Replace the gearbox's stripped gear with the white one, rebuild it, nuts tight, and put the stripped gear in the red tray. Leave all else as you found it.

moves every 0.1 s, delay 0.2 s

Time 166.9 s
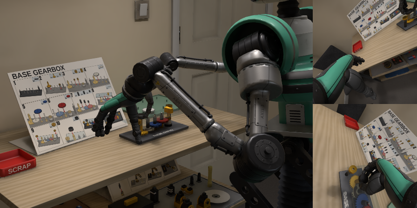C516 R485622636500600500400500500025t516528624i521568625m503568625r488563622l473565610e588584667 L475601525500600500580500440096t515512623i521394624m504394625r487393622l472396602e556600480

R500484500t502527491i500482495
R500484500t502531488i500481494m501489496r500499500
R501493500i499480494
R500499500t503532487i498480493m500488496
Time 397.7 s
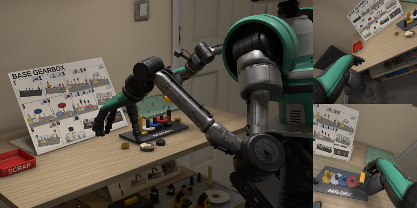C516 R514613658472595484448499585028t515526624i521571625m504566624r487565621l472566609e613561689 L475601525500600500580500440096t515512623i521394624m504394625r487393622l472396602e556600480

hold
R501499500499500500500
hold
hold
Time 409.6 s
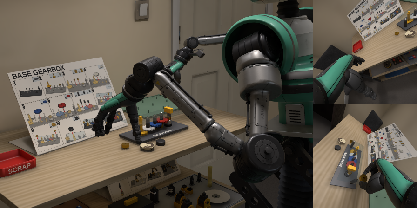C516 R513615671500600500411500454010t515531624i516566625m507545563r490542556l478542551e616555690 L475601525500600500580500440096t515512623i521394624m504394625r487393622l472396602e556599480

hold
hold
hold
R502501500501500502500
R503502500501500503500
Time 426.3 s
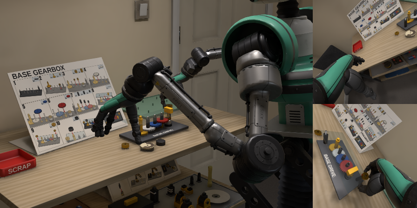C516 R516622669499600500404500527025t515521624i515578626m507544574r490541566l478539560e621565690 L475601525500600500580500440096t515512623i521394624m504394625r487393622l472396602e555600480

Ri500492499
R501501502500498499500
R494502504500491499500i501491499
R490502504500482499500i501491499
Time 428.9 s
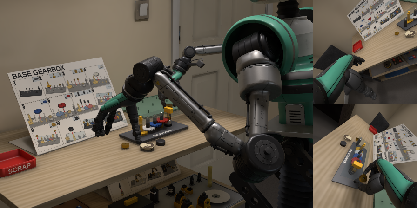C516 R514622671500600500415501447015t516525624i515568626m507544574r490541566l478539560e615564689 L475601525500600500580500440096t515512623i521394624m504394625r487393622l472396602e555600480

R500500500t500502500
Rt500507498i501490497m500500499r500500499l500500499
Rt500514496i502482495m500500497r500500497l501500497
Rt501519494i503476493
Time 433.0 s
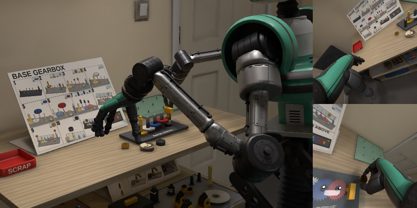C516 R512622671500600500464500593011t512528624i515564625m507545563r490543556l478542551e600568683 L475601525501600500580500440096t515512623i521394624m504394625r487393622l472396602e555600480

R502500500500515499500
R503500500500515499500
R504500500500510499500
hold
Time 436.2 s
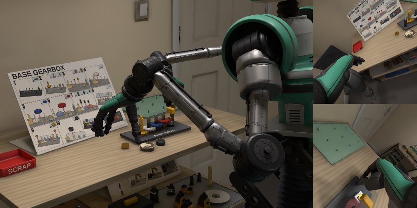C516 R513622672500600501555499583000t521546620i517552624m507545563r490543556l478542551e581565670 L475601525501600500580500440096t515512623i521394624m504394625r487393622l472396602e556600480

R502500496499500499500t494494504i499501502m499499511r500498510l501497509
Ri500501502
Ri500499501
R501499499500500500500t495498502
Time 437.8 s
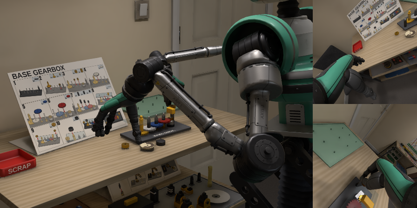C516 R514622673500600502558498582000t521543622i518551625m506544565r490541558l479540553e580565670 L475601525500600500580500440096t515512623i521394624m504394625r487393622l472396602e556600480

Rt497509494i501487494
Rt496494498i499504500m500500504r500500503l500500502
Rt496477501i498523503r500499504l500499506
Rt496472501i497529502m500499509r500499508l500499505
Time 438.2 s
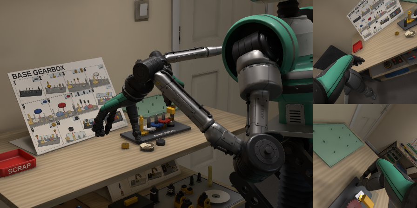C516 R514622673500600502557498582000t519540621i517552625m506544565r490541558l479540553e580565670 L475601525500600500580500440096t515512623i521394624m504394625r487393622l472396602e556600480

Rt498478502m500500505
Rt499490501m500501504l500500502
Rt499499501m500500502r500500502
Ri501500500m500500502l500500502
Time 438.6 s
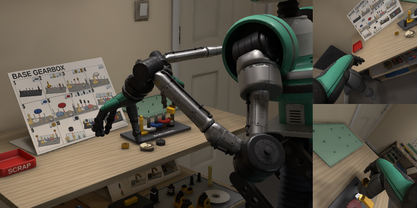C516 R514622673500600502557498582031t516516623i514579627m506544572r490540565l478539557e580565670 L475601525500600500580500440096t515512623i521394624m504394625r487393622l472396602e556600480

Ri500498500
Rt499502500m500500501
Ri500497499
hold
Rt500501501
hold
Ri500499500
R500499500498498499500t500501500
hold
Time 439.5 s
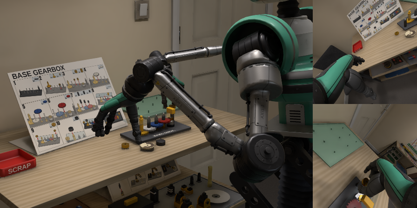C516 R514622673500600502557498582027t515518624i515577626m506544574r490540566l478539559e580565670 L475601525500600500580500440096t515512623i521394624m504394625r487393622l472396602e556600480

hold
hold
R506503491i500498500e503500503
R510506484499496501500t501505500i501492499m500500499r500500499l501500500e505497506
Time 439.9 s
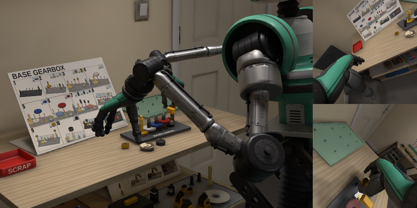C516 R514621673501600500556499583026t515519624i515576626m506544574r490540566l478539559e580564670 L475601525500600500580500440096t515512623i521394624m504394625r487393622l472396602e556600480

R508504487499479501500t500501500i500497500m500500501r499500500l501500501e510480515
R503501496500461500500t500504499i500495499m500500501e518469522
R503501499500450499500t495499500i499501500m500500501e525474525
R504502498500447499500
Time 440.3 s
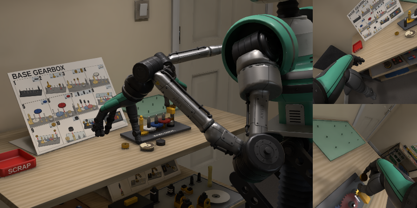C516 R515623669499600500532500595019t523523624i515572626m506544574r490540566l479539560e584558676 L475601525501600500580500440096t515512623i521394624m504394625r487393622l472396602e556600480

R505502497500446499500t490493502
R502500498500447501500t495495501
R500500500500447500500
R500500501500447500500t498499500e540492516
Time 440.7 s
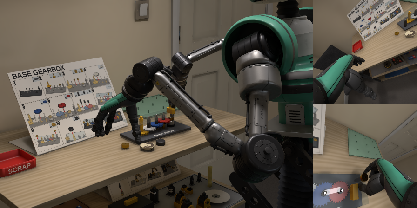C516 R516623668500600500468500595021t515522624i515573626m506544574r490540566l479539560e599553685 L475601525500600500580500440096t515512623i521394624m504394625r487393622l472396602e555600480

R500500501500447501500
R501500501499451501500
R501500501500468501500
Rt501500500
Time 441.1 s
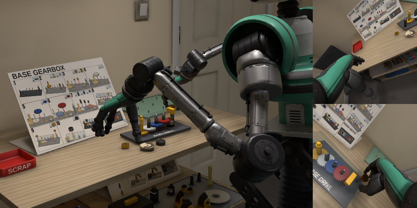C516 R516623668501600500409501541023t513521625i515573626m506544574r490540566l479539560e613550690 L475601525500600500580500440096t515512623i521394624m504394625r487393622l472396602e556600480

hold
hold
Rt501501500
Rt501501500
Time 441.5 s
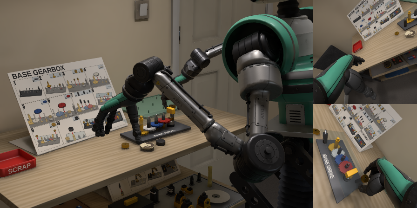C516 R516623668500600500405500531023t513520625i515573626m506544574r490540566l479539560e615550691 L475601525500600500580500440096t515512623i521394624m504394625r487393622l472396602e556600480

Rt502501500
Rt502502500
R500501500
hold
Rt501502499
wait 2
R500500499
R501500499t500503500i500494500
Rt500503501
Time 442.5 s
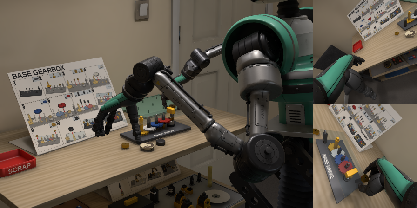C516 R516623668500600500405500531021t515522624i515573626m506544574r490540566l479539560e615550691 L475601525500600500580500440096t515512623i521394624m504394625r487393622l472396602e556600480

Ri500494500
Rt499503500i500499499
Rt500505500
hold
Rt500505500
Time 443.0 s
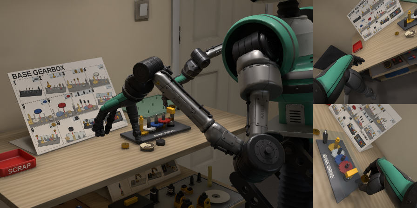C516 R517623668500600500405500531018t515525625i514571626m506544574r490540566l479539560e616550691 L475601525500600500580500440096t515512623i521394624m504394625r487393622l472396602e556600480

Rt500505500
Rt500505500
Rt500505499i501500500
Rt500506499
hold
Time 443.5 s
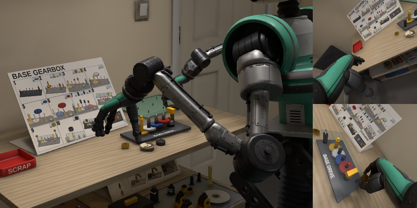C516 R517623668500600500405500531010t515532624i515570625m506544574r490540566l479539560e616550691 L475601525500600500580500440096t515512623i521394624m504394625r487393622l472396602e556600480

Rt500504499i500496500
Rt501511497i501489498m500500497r500500497l500500498
R499501500t502518493i502482495
Rt501519493i502482495m500500497l501500497e499497500
R500501500500505500500t501520493i502482495m500500497r500500497l501501497
R500500501500514500500t499518494m500500497
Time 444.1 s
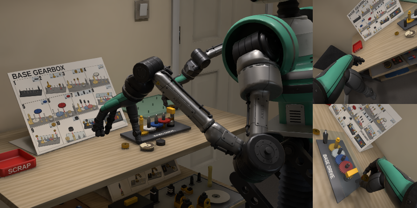C516 R516623668500600500405500531006t517535624i515567625m506544572r490540564l479539558e615549691 L475601525500600500580500440096t515512623i521394624m504394625r487393622l472396602e556600480

R500500501500521500500t499517494m500500497r500500497l500500498
R501500501500524500500m500500497r500500497l500500498
R501500501500525500500t500514495i502485496m500500497l500500498e483502495
R501501502500525499500t502516494i502483495m500500497r500501497l500501498
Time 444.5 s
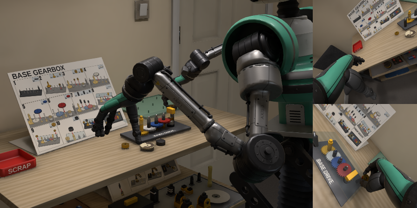C516 R516623667499600500416500554005t515536623i516567625m506544568r490540560l479540555e612551690 L475601525500600500580500440096t515512623i521394624m504394625r487393622l472396602e556600480

R502500503500520499500m500500497l500501498
Rt504516494m500500497r500501498l500501498
R503501503501504499500m500501498r500501498l500501498
hold
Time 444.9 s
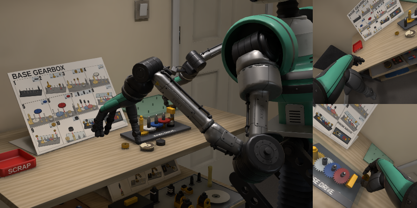C516 R516623667499600499432500573004t513537623i517566625m506544564r490541558l478541552e606552688 L475601525501600500580500440096t515512623i521394624m504394625r487393622l472396602e556600480

hold
Rt506515495r500502499
R503500504500506500500
R503501503500515500500
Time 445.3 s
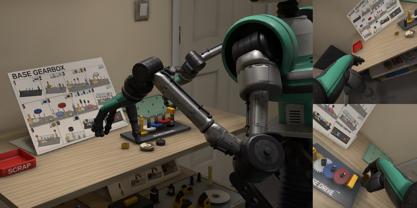C516 R516623667500600500432500574004t513537623i517566625m506545563r490542556l478542551e606552688 L475601525501600500580500440096t515512623i521394624m504394625r487393622l472396602e556600480

R503501503500521499500
R504500503500524499500t499510496i501485495e482502492
R505500503500520499500t497507497
hold
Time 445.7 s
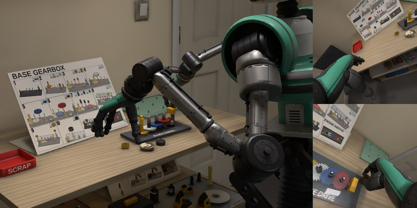C516 R515623667499600500452500588000t520542622i517563624m506545563r490543555l478542551e600553686 L475601525501600500580500440096t515512623i521394624m504394625r487393622l472396602e556600480

Rt498508496
R505500502500501499500
hold
R501499500500500500500t498509497
hold
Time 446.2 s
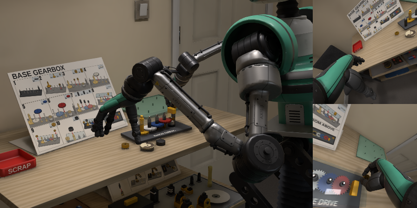C516 R515623667499600500460500592000t519542622i518562624m506545563r490543555l478542551e598553685 L475601525501600500580500440096t515512623i521394624m504394625r487393622l472396602e556600480

Rt498511496i500487495
R503499501t499511496i501487495
R501499500500500500500i501486495
Rt499511496i502487496
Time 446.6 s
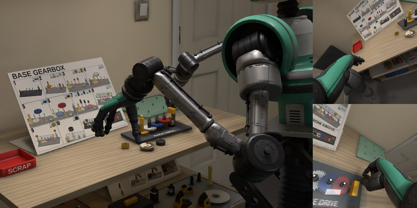C516 R515623667499600500460500592000t518543622i516561624m506545563r490543555l478542551e598553685 L475601525501600500580500440096t515512623i521394624m504394625r487393622l472396602e556600480

R502499499
Rt498507497i501488496
Rt498507497
Rt498504498i501490496r500500501l500500501
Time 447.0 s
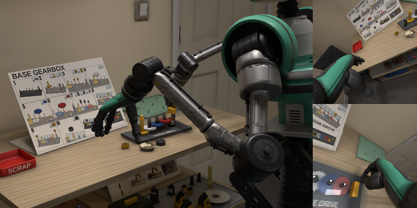C516 R514623667499600500460499592000t519548620i517559624m506545563r490543555l478542551e598553685 L475601525501600500580500440096t515512623i521394624m504394625r487393622l472396602e556600480

Rt497491502i500500499m500498503r500500503
Rt496475504i499512502m500500506r500498508l501498505
Rt496470504i499516502m500499507r500498505l501497507
Rt496472503i499516502l501498506
Rt499488501i500508501m500500502r500500502l500499504
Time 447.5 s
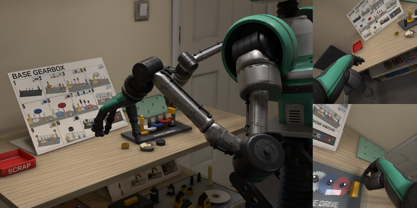C516 R515623667499600500460500592012t516530624i515569625m507544568r490541562l478540555e598553685 L475601525500600500580500440096t515512623i521394624m504394625r487393622l472396602e556600480

Ri500501500m500500504r500500502
Rt500501500
R503499503500496499500t501504500i500496500r500500502
R510498508500489498500t501505500i500497500
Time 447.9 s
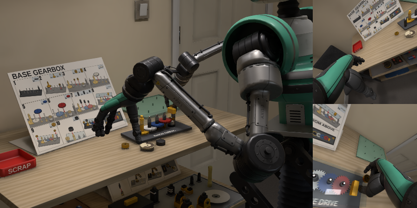C516 R515623667499600500460500592027t514517625i515575626m506543573r490541564l478539559e598553685 L475601525500600500580500440096t515512623i521394624m504394625r487393622l472396602e556600480

R512498510500479498500
R507499506500468500500t500501500r500499501
R502499502500461500500e532492511
R501500500500458500500
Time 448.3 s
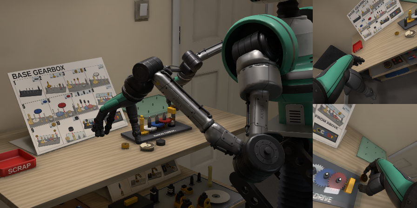C516 R518623670501600500442501581021t515522624i515573626m507543574r490541565l478539559e607552689 L475601525500600500580500440096t515512623i521394624m504394625r487393622l472396602e556600480

R500499500499458500500
R500500500499458500500e522492505
R500499501499467501500
R500499501499483501500
